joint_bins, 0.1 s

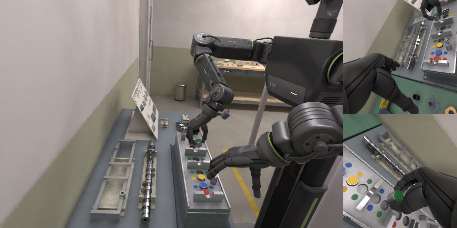R joints 94 16 -121 114 55 -71 117, 423 -11 1058, -20 2 -98, 97 -13 -20, 22, tips 13 22 105, 20 55 105, 6 58 105, -8 34 50, -18 34 45. L joints 105 83 -117 114 101 -43 -25, 453 315 1151, 0 0 -100, -67 74 0, 81, tips 13 10 103, 18 -89 104, 3 -90 105, -11 -90 102, -24 -88 86. Torso joints 930. Base. Camera 679 625 1454, -19 -90 -40, -98 18 8

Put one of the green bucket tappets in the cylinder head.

121 121 129 116 128 130 126 23 128 128 128 128 128 128 128 128 128 128 128 128 128 128 128 128 128 128 128 128 128 128 255 128 128 128 128 128 128 128 128 128 128 128 128 128 128 128 129 128 128 128
